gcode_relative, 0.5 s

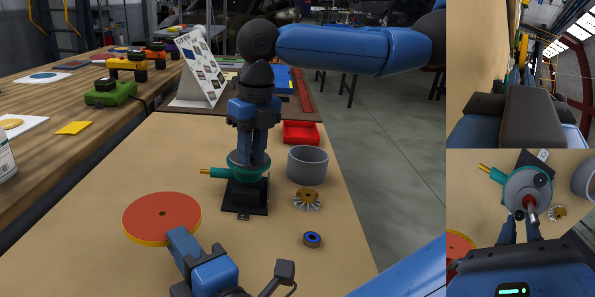R 494 -17 121, 0 0 -100, -60 -80 0, 24. L 523 230 95, 80 -59 0, 0 0 100, 10. Base. Camera 336 523 416, 34 -83 -44, -92 -39 1

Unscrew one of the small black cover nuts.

T1 G91 G1 X8.5 Y3.5 Z0.2 A0.4 B0.1 C-55.6 S23.8
T2 G91 G1 X0.0 Y0.0 Z0.0 A0.0 B0.0 C0.0 S0.0
